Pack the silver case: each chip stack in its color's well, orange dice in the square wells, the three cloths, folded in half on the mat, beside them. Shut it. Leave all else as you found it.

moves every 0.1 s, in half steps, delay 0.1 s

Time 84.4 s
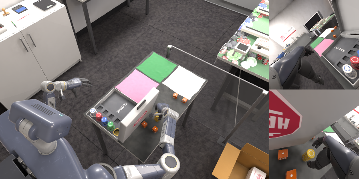C553 R532797421490599508491492599057t515511625i524583625m506582625r490540566l479539559e529734316 L409767450529594519421534449096t515512623i521394624m504394625r487393622l472396602e369786380

R496524497
R499518498
R499510498
R499502498
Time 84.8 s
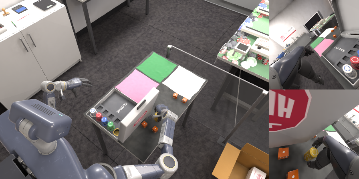C553 R531803421490599508491492599056t515511625i524582625m506582625r490540566l479539559e528738317 L409767450529594519421534449096t515512623i521394624m504394625r487393622l472396602e369786380

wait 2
Rt500504500i500495500m500495500
hold
Rt500504500i500495500m500495500
Rt500504500i500495500m500495500
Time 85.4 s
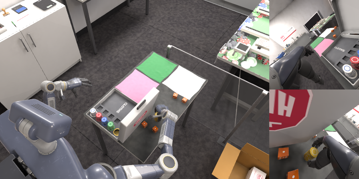C553 R531803422490599508491491599050t515514625i524579626m506579625r490540566l479539559e528738317 L409767450529594519421534449096t515512623i521394624m504394625r487393622l472396602e369786380

Rt500504500i500495500m500495500
Rt500504500i500495500m500495500
Rt500504500i500494500m500495500
Rt500505500i500495500m500495500
